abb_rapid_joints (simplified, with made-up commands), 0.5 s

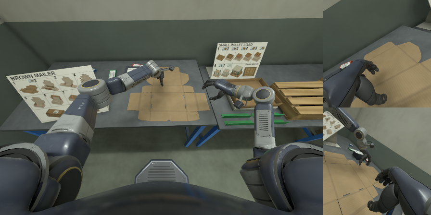R joints 77 37 -60 95 82 -69 -44, 508 -269 172, 29 35 -89, 72 53 44, 60, tips 15 9 124, 21 84 125, 4 85 126, -12 83 122, -27 84 109. L joints 3 73 -88 41 54 -43 54, 706 -6 78, 3 -19 -98, -100 0 -3, 67, tips 15 -8 125, 23 -90 126, 6 -90 125, -10 -40 65, -21 -39 59. Torso joints 581. Base. Head 0 57. Camera 104 -1 649, 54 0 -84, 0 -100 0
T_ROB_R: MoveAbsJ [76.8,37.2,-59.6,95.5,82.2,-69.1,-43.6], v10, fine, tool0;
T_ROB_R: g_MoveTo 60.0;
T_ROB_R: Set_thumb [15.1,9.5,124.4];
T_ROB_R: Set_index [20.9,83.6,125.4];
T_ROB_R: Set_middle [4.2,85.3,125.6];
T_ROB_R: Set_ring [-12.3,83.3,121.6];
T_ROB_R: Set_little [-27.4,84.4,109.1];
T_ROB_L: MoveAbsJ [3.5,72.9,-88.0,40.9,53.9,-43.5,54.1], v10, fine, tool0;
T_ROB_L: g_MoveTo 67.3;
T_ROB_L: Set_thumb [15.1,-7.7,124.8];
T_ROB_L: Set_index [23.3,-90.4,125.6];
T_ROB_L: Set_middle [5.8,-89.6,125.1];
T_ROB_L: Set_ring [-9.9,-39.9,65.3];
T_ROB_L: Set_little [-21.2,-39.3,58.8];
Set_torso [581.1];
Set_base [0.0,0.0,0.0];
Set_head [-0.1,57.3];

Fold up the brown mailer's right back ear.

T_ROB_R: MoveAbsJ [66.9,36.5,-56.1,80.7,95.7,-68.2,-66.1], v150, fine, tool0;
T_ROB_R: g_MoveTo 43.3;
T_ROB_R: Set_thumb [15.2,17.0,124.4];
T_ROB_R: Set_index [20.9,73.7,125.5];
T_ROB_R: Set_middle [4.2,74.6,125.7];
T_ROB_R: Set_ring [-12.3,74.4,121.6];
T_ROB_R: Set_little [-27.4,75.9,109.1];
T_ROB_L: MoveAbsJ [2.2,71.1,-88.4,38.0,53.5,-40.9,53.8], v50, fine, tool0;
T_ROB_L: g_MoveTo 63.3;
T_ROB_L: Set_thumb [15.0,-7.4,124.8];
T_ROB_L: Set_index [23.3,-86.5,125.7];
T_ROB_L: Set_middle [6.0,-86.1,125.2];
T_ROB_L: Set_ring [-9.9,-39.9,65.6];
T_ROB_L: Set_little [-21.1,-39.3,59.4];
Set_base [-0.1,0.2,0.0];
